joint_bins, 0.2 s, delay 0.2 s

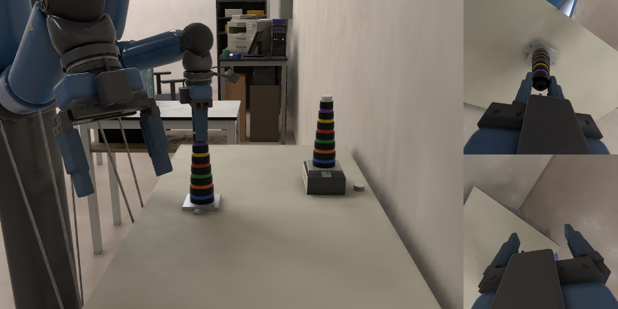R joints 30 -8 132 0 -100 0, 395 -398 291, 36 -21 -91, -50 -87 0, 94. L joints -15 -28 132 0 -104 -134, 255 170 186, 0 0 -100, -52 85 0, 33. Torso joints 844. Base. Camera 689 -861 480, -31 90 -30, 95 32 -1

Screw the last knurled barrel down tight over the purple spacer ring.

128 128 128 128 128 128 255 128 128 128 128 128 102 131 128 128 128 128
